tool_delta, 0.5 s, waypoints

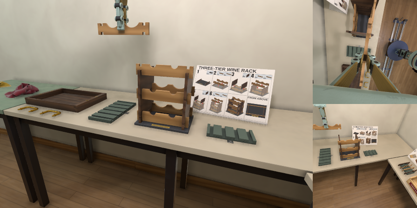R -156 -87 825, -1 100 0, -33 0 -94, 11. Base. Camera 377, 0 33 94, 100 -1 0

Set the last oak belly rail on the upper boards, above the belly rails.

R603441460500501500489 B500500500
